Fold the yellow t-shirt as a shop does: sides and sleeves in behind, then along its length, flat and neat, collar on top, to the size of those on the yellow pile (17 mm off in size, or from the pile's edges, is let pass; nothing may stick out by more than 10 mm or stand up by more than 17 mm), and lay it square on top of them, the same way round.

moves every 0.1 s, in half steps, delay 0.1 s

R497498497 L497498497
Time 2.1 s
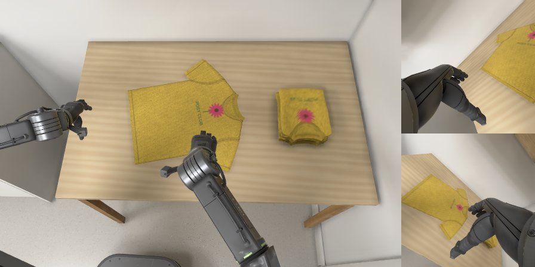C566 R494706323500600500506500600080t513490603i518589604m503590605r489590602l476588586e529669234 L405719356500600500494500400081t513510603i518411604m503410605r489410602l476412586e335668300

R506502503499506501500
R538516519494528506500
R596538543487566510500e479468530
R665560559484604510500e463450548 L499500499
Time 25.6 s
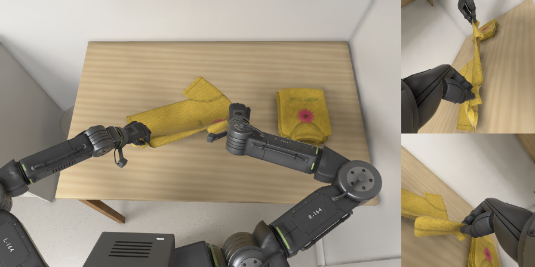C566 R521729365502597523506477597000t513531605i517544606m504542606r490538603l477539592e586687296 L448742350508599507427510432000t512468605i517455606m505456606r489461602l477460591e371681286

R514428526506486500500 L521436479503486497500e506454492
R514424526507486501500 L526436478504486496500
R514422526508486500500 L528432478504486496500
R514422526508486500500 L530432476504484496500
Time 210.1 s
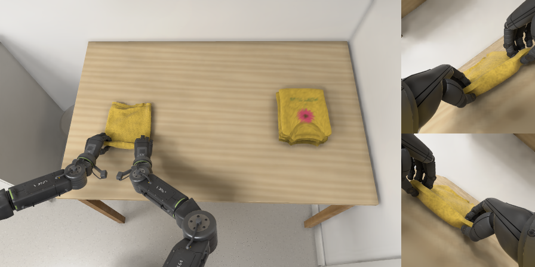C566 R435783362485588545501455589007t514531603i517550605m503551604r489549603l476549592e494727274 L403783365521587544490547412010t513471604i518449605m503449605r489453602l477451592e335727283

Rt499500500i500496499m500500501 Li500501500l500501500
Rt499499501i500497500 Lt500501500
Ri500498500r501498499
Rt499500500r501497499
Rl500499500
Rt500501500
Rt500501500 Lt500500501
Rt500509498i500494498m500498499 Lt501492498i500504499m500502500
Rt502520492i500488495m500495498 Lt502480493i499510496m500505498
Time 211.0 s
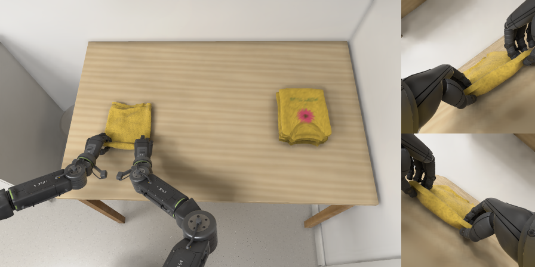C566 R435783362485588545501455589009t513528604i517549605m503551605r490546602l476547592e494727274 L403783365521587544490547412010t513472604i518450605m503449605r489454603l477452592e335727283

Rt503530485i499483492m501492496r500498500 Lt504471486i499516494m500509497r500501500l500501500
Rt503529485i499482492m501492497l501499500 Lt504472485i499516493
Li499517493m501508497r501502500
Rt504528485i501481492m500492497 Lt504473485i499518492m501509496l500501500
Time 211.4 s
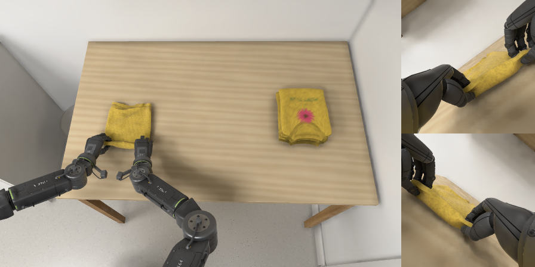C566 R435783362485588545501455589004t512532603i513549605m504549604r489547603l477546592e494727274 L403783365521587544490547412004t513467603i516450605m503451605r489454603l477453592e335727283

R501500499i503480492r500496499l500499500 Lr500502499
Rt504528485m500492497l500499500 Ll500501500
Ri500479491m500491497r500496499l500498500 Ll500501500
Rt503530484 Lt504473485r500501500
Ri498479490m500491496r501496499
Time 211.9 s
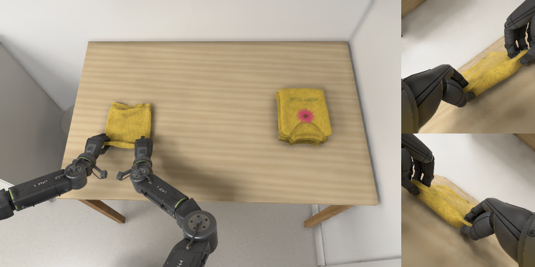C566 R435783362485588545501455589003t515532604i518549606m503548605r489545603l477543592e494727274 L403783365521587544490547412003t513467603i514450605m503452605r489456602l477455592e335727283

Rr501496499l500499500
hold
Ri498478490
hold
R500498497 L499498499
R499488496t503531483m501491496r500496499l500499500 L499490496
R497478491503500500500 L497480491
R496468487 L497470489
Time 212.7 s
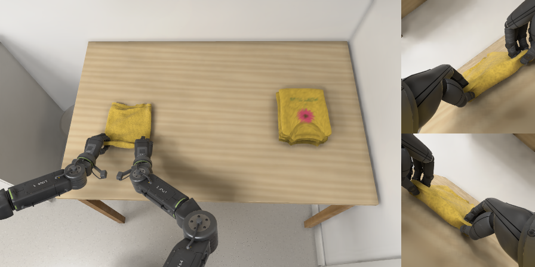C566 R435782361485588545500454589003t515532604i518549606m503547605r489544604l477542592e494726274 L403782364521587544490547412003t513467603i514450605m503452605r489456602l477455592e334727283

R496464484 L496464484i503519492
R497458480503500500500 L496460482
R499456479r501497499 L497456477m500509496
R497450475500500500500 L497452475l500501500
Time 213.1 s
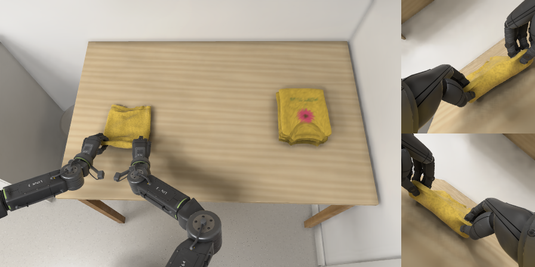C566 R434776359485587547500453588003t515532604i518549606m503547605r489543603l477542592e498724273 L403776362520587544490547412003t514467603i517450605m503452605r489456602l477455592e330724283

R497448472 L499448470t503473485r500501500
R497444466497500500500m501491496 L497444466497500500500
R499442462e530468502 L497442460494500500500e470468504
R497438458494500500500i498477490 L497440458e470464504
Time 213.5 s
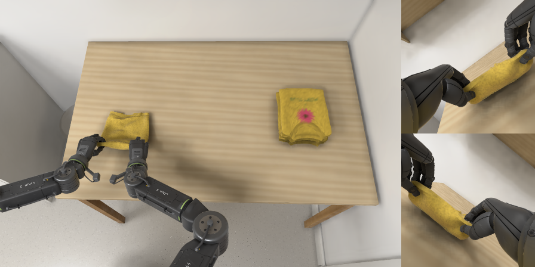C566 R434767354485588546501454589003t515532604i518549606m503547605r489542603l477542592e502720273 L402767357521588544490546412003t514466603i517450605m502452605r489456603l477456592e325720283

R498438455494500500500 L499438453494500500500
R496438450492500500500 L499436450493500501500
R498438449t502532483l500499500 L496436448493500501500
R496440448493500499500 L498438446493502501500
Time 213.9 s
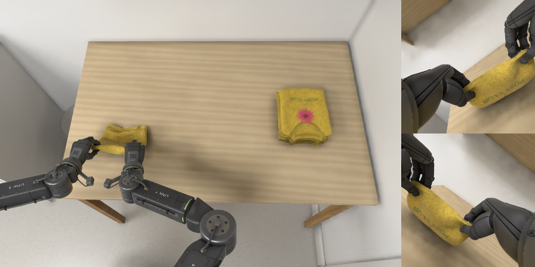C566 R433757346485589543501457590003t515532604i519548607m503547605r489542603l477542592e507714272 L402756349520589541490543410003t514466603i517450605m502452605r489456603l477456592e320714283

R498440449493500499500m501491495r500497499 L498440446493502501500
R496442448492500500500t502533482i497477489 L499442448493500501500e482464498
R499444448m501490495 L498444446493500501500
R498448446494498500500e517468494 L498446446493500501500
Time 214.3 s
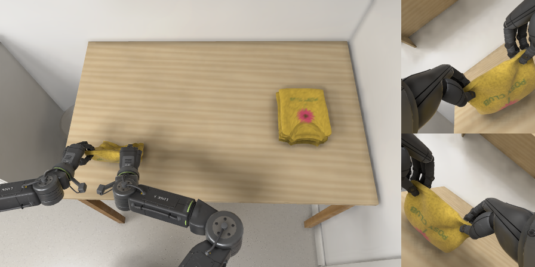C566 R433747337485591539501460592003t515532604i519548607m504547605r488542603l477541592e510710271 L401747340520591537490540409003t514467603i517450605m502452604r489456603l477456592e317709282

R499448448494500500500e511466497 L498448446493500501500
R496450448492500500500 L498452446493500501500t503472485
R495452449 L498454446494500500500
R496456450492500500500 L499456448494500500500i499520492r500501500
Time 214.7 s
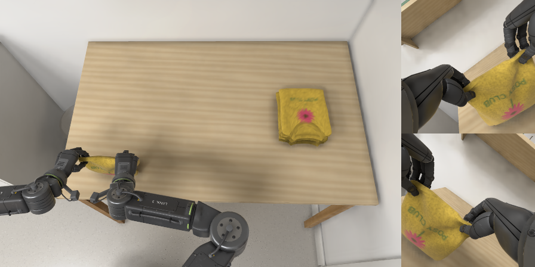C566 R432739329485592536501463593003t515532604i519548607m504547605r488541603l477541592e512705270 L401739331519592534490536407003t514466603i517450605m502452605r489456603l477456592e315705281

R498458452e507462499 L498458449493500501500e492464500
R498462452494500500500e506450500 L499460450493500501500m501509496l500501500e497448503
R498464455494500500500e504444501 L499464453493500501500t501471484m501510496r501502499e496440501
R497468458494500500500e501460501 L499468456494500500500l500501500e497440500
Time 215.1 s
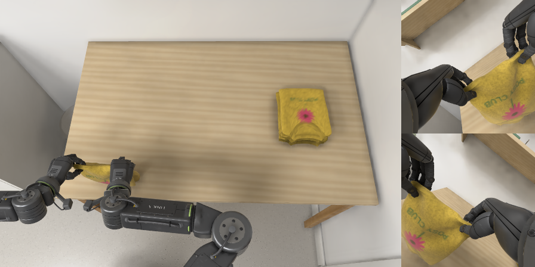C566 R432732321485593534501466594003t515532604i519548607m504547605r488541603l477541592e513698270 L400732323519593531489533406003t516467603i522452606m502452605r489457603l477456592e313698281

R497472463494500500500e501446499 L499472462494500500500e496446499
R497482475e500458500 L497480475t501470483m502511495r500502500l500501500e500462497
hold
Li494518492
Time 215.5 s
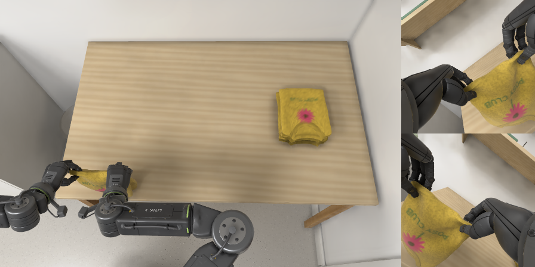C566 R431729317485594532501468595003t515532604i519548607m504547605r488541603l477541592e514691270 L400729318519594529490531406003t516467604i523452606m504452606r489458603l477457592e313691281

R500498497 L500498497
R500498497499500499500 Li495519491
Li498521491
R500498497
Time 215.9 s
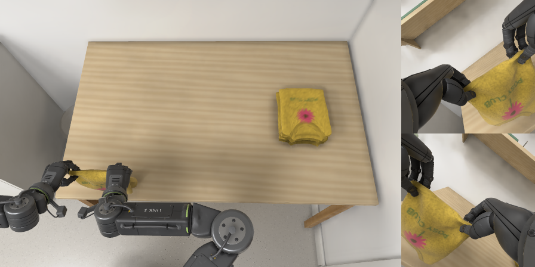C566 R431729316485594531501469595003t515532604i519548607m504547605r488541603l477541592e513690270 L400729318519594529489531405002t515467603i518451606m504452606r489459602l477458592e313690281

hold
hold
Lt502470483m500511495r500501500
hold
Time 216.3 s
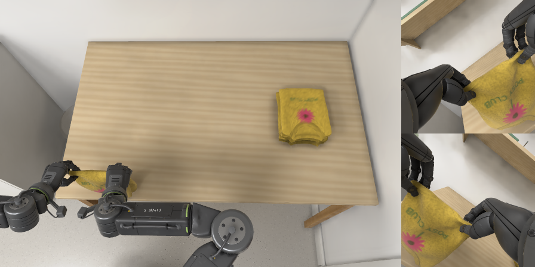C566 R432729316485594531501469595003t515532604i519548607m504547605r488541603l477541592e513690270 L400729318519594529489531405002t515467603i518451606m504452606r489459603l477458592e313690281

Ll500501500
Li498521490
hold
hold
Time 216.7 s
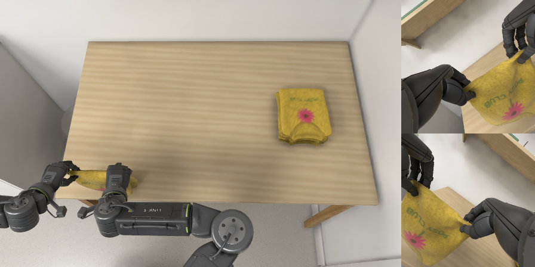C566 R432729316485594531501469595003t515532604i519548607m504547605r488541603l477541592e513690270 L400729318519594529489531405002t515467603i519451606m503452606r489460603l477458592e313690281

hold
hold
hold
hold
